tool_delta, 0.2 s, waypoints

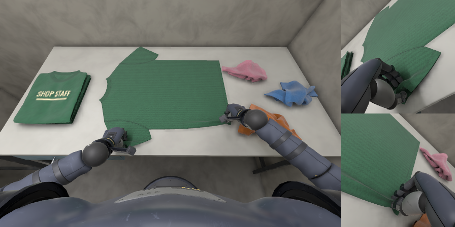R 278 647 340, 0 100 0, 0 0 100, 0, tips 15 38 126, 22 52 126, 3 51 126, -12 47 122, -27 49 109. L -214 647 222, 0 100 0, 0 0 -100, 20, tips 15 -28 124, 21 -64 125, 4 -62 125, -13 -61 122, -28 -62 109. Base. Head 0 60. Camera 1463, 0 87 50, 100 0 0

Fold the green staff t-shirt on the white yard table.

R499500503500500500501t504536483i497480490m502491495r500501500l500501500 L500498502500500500492t500496500i500504500m500505500r500505500l500505500 B500500500
